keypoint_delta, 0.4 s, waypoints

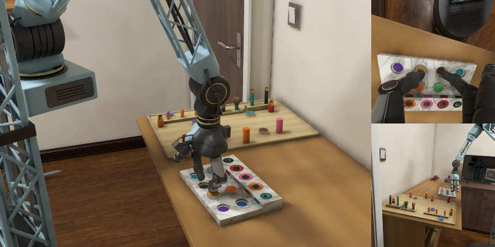R 34 636 1049, -4 100 9, -46 -10 88, 40, tips 0 -32 175, 30 119 162, 0 31 178, -30 123 158. Camera 690, -2 41 91, 100 4 0

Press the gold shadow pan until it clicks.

R499519501501501496497500504t500498501i500505495m500499500r500501499
